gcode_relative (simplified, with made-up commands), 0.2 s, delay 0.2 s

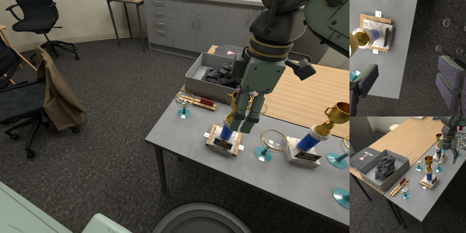R 532 2 1068, 0 0 -100, -98 -17 0, 83. Base. Camera 228 34 1338, 61 29 -74, 43 -90 0

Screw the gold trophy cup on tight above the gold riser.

M2
